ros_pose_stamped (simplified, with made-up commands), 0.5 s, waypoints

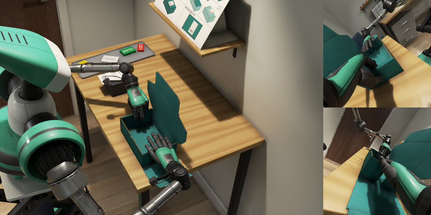R 443 -109 10, -4 56 -82, 11 82 56, 26, tips 49 106 74, 26 140 101, 4 154 102, -17 145 97, -40 124 84. L 460 107 52, 0 -20 -98, 2 98 -20, 5, tips 15 -33 125, 23 -53 123, 5 -53 123, -10 -45 57, -22 -41 51. Base. Camera -45 -1075 1255, 35 66 -66, 89 -45 2
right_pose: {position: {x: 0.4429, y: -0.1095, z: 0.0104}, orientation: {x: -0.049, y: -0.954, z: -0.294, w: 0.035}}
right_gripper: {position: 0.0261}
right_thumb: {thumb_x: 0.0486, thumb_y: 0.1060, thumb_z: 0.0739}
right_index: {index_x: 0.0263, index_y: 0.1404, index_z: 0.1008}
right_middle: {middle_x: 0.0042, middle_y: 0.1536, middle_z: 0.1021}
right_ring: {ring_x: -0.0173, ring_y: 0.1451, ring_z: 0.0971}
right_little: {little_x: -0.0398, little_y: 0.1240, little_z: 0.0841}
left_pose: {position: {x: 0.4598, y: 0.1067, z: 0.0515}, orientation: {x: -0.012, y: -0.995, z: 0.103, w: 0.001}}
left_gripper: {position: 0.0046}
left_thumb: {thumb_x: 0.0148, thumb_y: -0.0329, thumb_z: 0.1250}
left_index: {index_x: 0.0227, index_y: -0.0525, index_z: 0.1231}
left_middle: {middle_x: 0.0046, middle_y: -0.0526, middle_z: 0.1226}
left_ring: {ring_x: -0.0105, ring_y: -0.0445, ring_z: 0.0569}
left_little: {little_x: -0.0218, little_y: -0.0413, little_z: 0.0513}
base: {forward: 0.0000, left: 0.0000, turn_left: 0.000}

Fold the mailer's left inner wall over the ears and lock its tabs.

right_pose: {position: {x: 0.4414, y: -0.1097, z: -0.0063}, orientation: {x: -0.054, y: -0.955, z: -0.287, w: 0.049}}
right_gripper: {position: 0.0285}
right_thumb: {thumb_x: 0.0486, thumb_y: 0.1029, thumb_z: 0.0785}
right_index: {index_x: 0.0262, index_y: 0.1432, index_z: 0.0971}
right_middle: {middle_x: 0.0048, middle_y: 0.1532, middle_z: 0.1018}
right_ring: {ring_x: -0.0172, ring_y: 0.1452, ring_z: 0.0970}
right_little: {little_x: -0.0408, little_y: 0.1167, little_z: 0.0916}
left_pose: {position: {x: 0.4618, y: 0.1060, z: 0.0513}, orientation: {x: -0.006, y: -0.994, z: 0.109, w: 0.008}}
left_gripper: {position: 0.0005}
left_thumb: {thumb_x: 0.0196, thumb_y: -0.0707, thumb_z: 0.1066}
left_index: {index_x: 0.0210, index_y: -0.0439, index_z: 0.1185}
left_middle: {middle_x: 0.0048, middle_y: -0.0442, middle_z: 0.1174}
left_ring: {ring_x: -0.0106, ring_y: -0.0423, ring_z: 0.0565}
left_little: {little_x: -0.0214, little_y: -0.0413, little_z: 0.0513}
